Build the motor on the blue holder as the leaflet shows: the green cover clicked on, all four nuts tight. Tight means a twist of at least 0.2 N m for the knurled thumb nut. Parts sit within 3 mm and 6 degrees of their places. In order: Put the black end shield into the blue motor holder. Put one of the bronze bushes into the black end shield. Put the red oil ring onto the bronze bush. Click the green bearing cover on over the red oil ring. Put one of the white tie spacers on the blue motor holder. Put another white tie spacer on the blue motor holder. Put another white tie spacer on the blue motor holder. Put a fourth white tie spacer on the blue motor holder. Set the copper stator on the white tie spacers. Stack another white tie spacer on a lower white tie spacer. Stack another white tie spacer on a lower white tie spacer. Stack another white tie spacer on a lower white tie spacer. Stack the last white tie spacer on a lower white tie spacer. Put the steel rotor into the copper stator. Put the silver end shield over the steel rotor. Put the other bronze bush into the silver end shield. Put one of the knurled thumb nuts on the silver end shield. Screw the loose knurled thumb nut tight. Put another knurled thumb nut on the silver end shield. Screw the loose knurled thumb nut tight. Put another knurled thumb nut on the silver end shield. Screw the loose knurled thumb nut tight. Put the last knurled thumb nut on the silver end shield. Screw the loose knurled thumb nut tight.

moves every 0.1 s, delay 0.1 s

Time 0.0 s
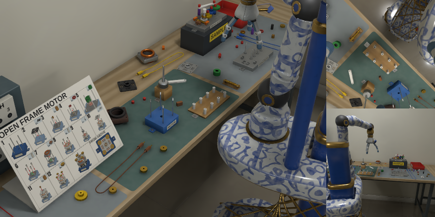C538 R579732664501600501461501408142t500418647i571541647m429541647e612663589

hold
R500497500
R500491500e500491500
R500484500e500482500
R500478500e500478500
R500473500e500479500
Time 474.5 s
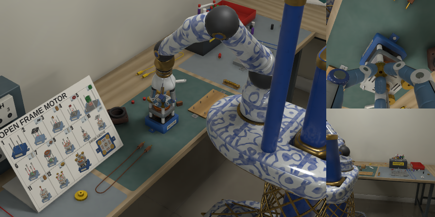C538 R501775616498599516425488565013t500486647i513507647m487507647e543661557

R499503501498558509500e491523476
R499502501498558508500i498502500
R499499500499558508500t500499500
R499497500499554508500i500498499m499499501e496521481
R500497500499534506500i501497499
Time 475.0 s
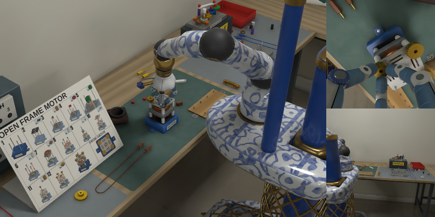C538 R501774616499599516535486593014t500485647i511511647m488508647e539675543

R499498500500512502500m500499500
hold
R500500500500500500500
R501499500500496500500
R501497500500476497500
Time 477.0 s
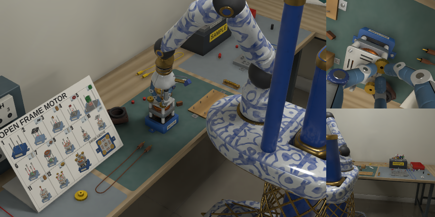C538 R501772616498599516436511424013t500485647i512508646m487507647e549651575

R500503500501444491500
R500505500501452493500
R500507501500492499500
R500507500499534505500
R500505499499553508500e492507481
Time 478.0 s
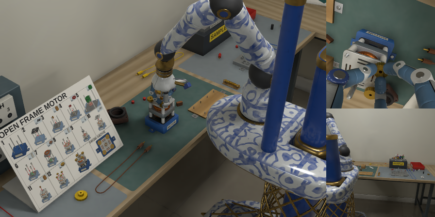C538 R501775615498599515412506453013t500485647i513506646m487507646e546654570

R499503501499559509500e492514475
R499503501498558509500i499504502
R499503501499558508500e491516475
R499502501499559508500i499504502m500501501
R499503500499559509500e491521474
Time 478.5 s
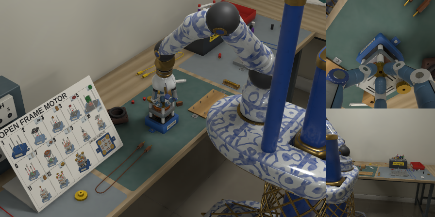C538 R501775616499599516418490556013t500485646i513506647m487508646e542661557

R500503501499559509500i499504501
R499503501498558509500e491523477
R499503501498558509500
R499503500499558508500i498503500m500499501
R499503500499554508500t500501500e493523482
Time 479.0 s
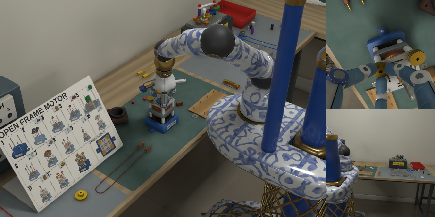C538 R501775616498599516514485598014t500485647i512510648m489509646e539673545

R499503500499534506500i499500499
R498503500499512503500t500501500i500498499m497497501
R498503500i501497499
Rm496496501
Rm496496501
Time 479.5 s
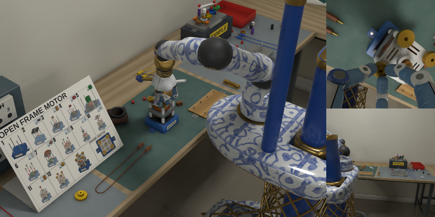C538 R501775616498599515552488584013t500485647i512508647m489509646e538676542

Rt500501500m496495501
R498503500500501500500m495495502
Rm495495502
Rm495495502
Rt500502499m495495501
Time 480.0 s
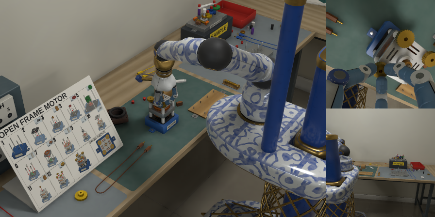C538 R501775616499599516553487584013t500485647i512508647m488508646e537677542

R499502499m495495501
R499499499m495494501
R500495500500489499500
R500493500501467496500
R500494500501450494500t500499500m502502500e509479514
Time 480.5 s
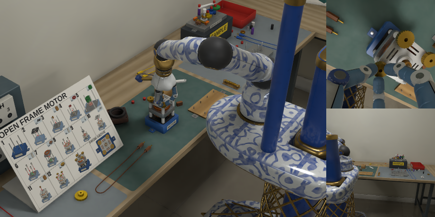C538 R501773616499599516540486591014t500487646i512508647m483503647e540673544

R500497500501444492500m504504499
R500499500502443492500
R500500500501443492500
R501500500501443491500m501501500e507481523
R500499501502443492500m500501500
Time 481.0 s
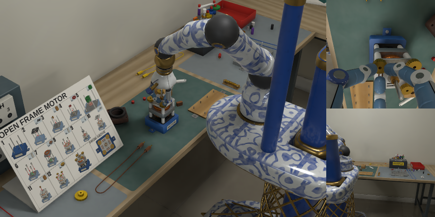C538 R501773616498599515439487578013t500485646i512508647m487506646e544661556

R500499500502443492500
R500500500501444491500e506487522
R500500501501444491500
R500499501501444492500
R501499500501443492500e505490520
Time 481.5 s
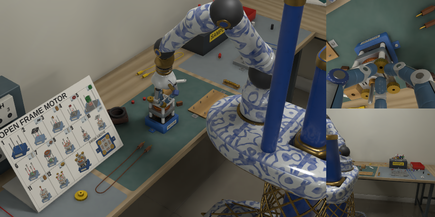C538 R501773616498599515402501481013t500485646i512507647m487507646e548653570

R500500500502443492500
R500500500502443492500
R500499501501443491500
R501501501501444491500e502497515
R500504500502443491500
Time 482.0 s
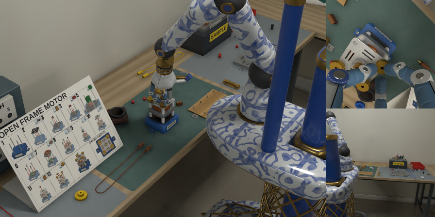C538 R501772616498599515473514405013t500485646i512507647m487507646e550650579

R500506500501466495500
R500507500499511502500
R500507500499544507500
R500506500499556508500e491508481
R501505501499559508500m498500502e492509478
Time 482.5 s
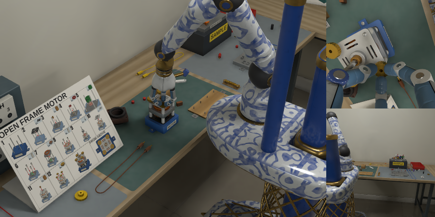C538 R501775615497599515472514405012t500485646i513506646m489507645e548651577

R500504501499559508500m497500503e492510478
R500504501498559508500e492510478
R500504501498559509500i500502501m496500503e491511478
R500504501499558508500e491513477
R500504500499559508500i500503501e491515476
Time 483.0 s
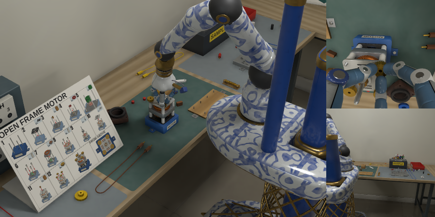C538 R501775616497599515402500482011t500486646i513506646m489507646e545656566

R500504500499559508500m495501503e491517475
R500504500498558508500m495501503e490518475
R500504500498558508500i500501501m494501503e490519476
R500504500498558508500t500499501e491521477
R500504500498559509500i500499500m493500503e491522477
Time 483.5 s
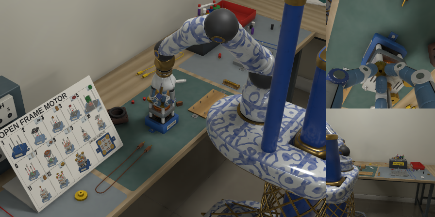C538 R501775616498599516439487578012t500486646i513509647m489508646e541665552

R499503500499559509500m497500501e492522478
R499502501499558509500m499499500
R499502501498558509500m501498500e493524481
R500502500498548507500t500501500m501498499
R499502500499524504500i498502500m502497499
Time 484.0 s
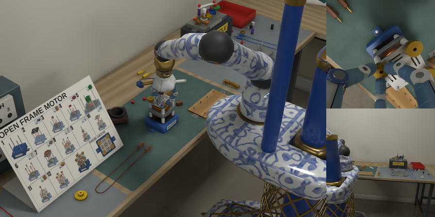C538 R501775616498599515541487590017t500484647i514505647m483509649e538676542

R499502501500507501500i497502500m503498498
R500501501i497503500m504497498
Rt500502499i496503499m505497497
R500500501t500503499i496504500m505497497
R500496500m506497497
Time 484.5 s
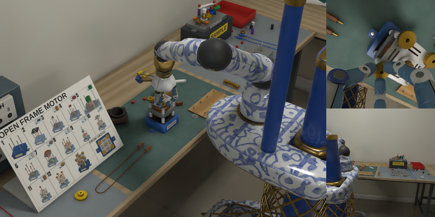C538 R501775616498599515552488584017t500484647i514506646m484508648e538677542

R500493500500490499500i496503500
R500493500501467496500t500503499i499500500
R500494501502450493500t500500499i501498500m500501500e508479514
R500496501502444492500t500499500i502498500m499502501e507479517
R500499500501443491500m498502501e507479520
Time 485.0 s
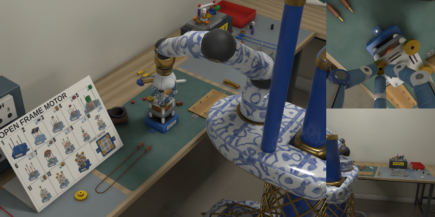C538 R501772616498599516500484599010t500487646i511508647m489506645e541668548

R500500500501443491500
R500500500501444492500
R500499500501444492500e508482523
R500499500502443492500
R500500500502443492500
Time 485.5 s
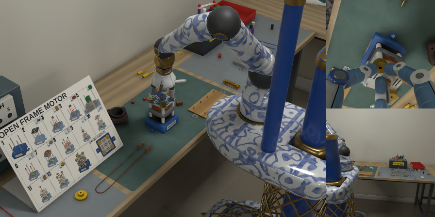C538 R501772616498599515416490554012t500486647i512507647m488507646e545659558

R501500501501443491500e505487523
R501499501501444491500
R500499500501443492500
R500500500501444492500e505492519
R500500501502443492500
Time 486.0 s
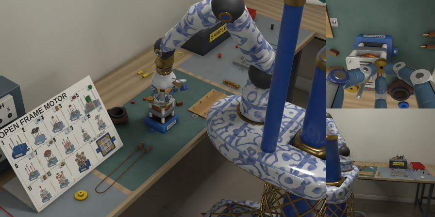C538 R501772616498599515419507441012t500486647i512507647m488508646e549652573

R500500501502443492500
R501501500501443491500
R500503500501443491500e500498514
R499506500501466495500
R500508500500511502500
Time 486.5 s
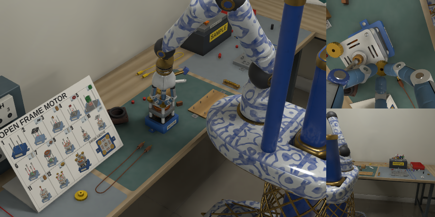C538 R501774616498599515511515402012t500486647i512507647m488508646e549650581

R501507500499545507500
R500504500499556508500e493507482
R499503500499557508500i499503501m500498501e492508479
R499503500499558509500
R500503501499559509500i498505501e493510479
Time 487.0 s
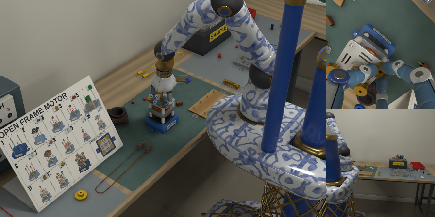C538 R501775615498599516434510426013t500486647i514505646m489510646e547653573

R501503501498559509500m497496501
R500503501498558508500e492513477
R500503501498558508500i498503500m496495501
R500502500499558508500i497502499m497495500e492516475
R500503500499558508500i497501499
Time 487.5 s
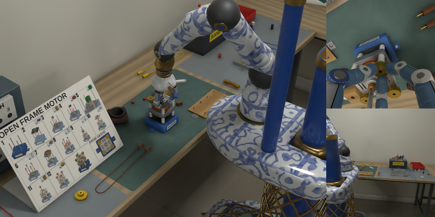C538 R501775616498599515403494525015t500486646i514509648m487507647e543659560

R499502500499558509500i496500499e491519475
R499502500498558509500
R499502500498558509500t500501500i496499499m500498500e492522477
R499502500499559509500i496499499m501499500
R499501500499558509500m502499499
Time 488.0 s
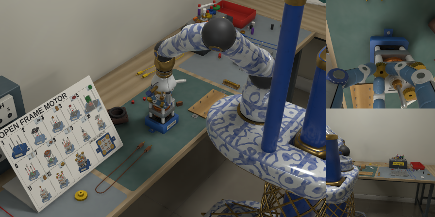C538 R501775616498599515468485594016t500484647i514509647m485506647e540668550

R500501500498558509500t500503499i496499499e492524481
R499502500498548507500m503497499
R499502500499524504500m503497499
R500502500500507501500t500504498m503496498
Ri496501499
